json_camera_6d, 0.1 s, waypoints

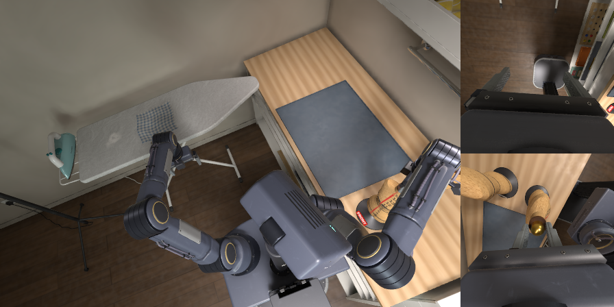R 573 106 846, 18 45 87, -69 69 -21, 34. L -188 59 1107, 19 45 87, 93 -37 -1, 110. Base. Camera 1260, -19 -45 -87
{"right": {"position": [0.573, 0.106, 0.846], "rotation": [0.701, 0.563, -0.437, -0.689, 0.693, -0.213], "gripper": 0.034}, "left": {"position": [-0.188, 0.059, 1.107], "rotation": [-0.323, -0.811, 0.487, 0.928, -0.374, -0.006], "gripper": 0.110}, "base": [0.000, 0.000, 0.000]}

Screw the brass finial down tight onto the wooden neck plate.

{"right": {"position": [0.573, 0.106, 0.845], "rotation": [0.864, 0.350, -0.363, -0.469, 0.821, -0.325], "gripper": 0.020}, "left": {"position": [-0.188, 0.059, 1.107], "rotation": [-0.324, -0.812, 0.486, 0.928, -0.373, -0.006], "gripper": 0.110}, "base": [0.000, 0.000, 0.000]}
